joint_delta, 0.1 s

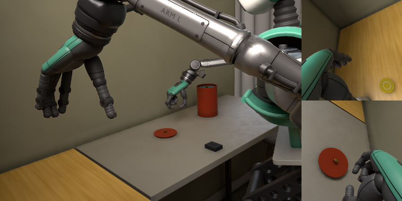R joints 62 75 -60 102 97 -51 -28, 518 -289 96, 3 3 -100, 68 73 4, 14, tips 17 27 107, 17 68 107, 7 43 74, -10 40 66, -21 39 60. L joints 98 111 -58 112 101 -83 4, 356 496 346, -1 0 -100, -100 -1 1, 96, tips 15 12 123, 21 -106 124, 4 -106 125, -13 -107 122, -28 -104 102. Torso joints 222. Base. Camera 24 850 477, 47 -85 -26, -88 -46 -8

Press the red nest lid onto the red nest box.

R498426473482419526559501t500500500i500500500m500500500r500500499l500499500 L501500501499501499500500 B500500500
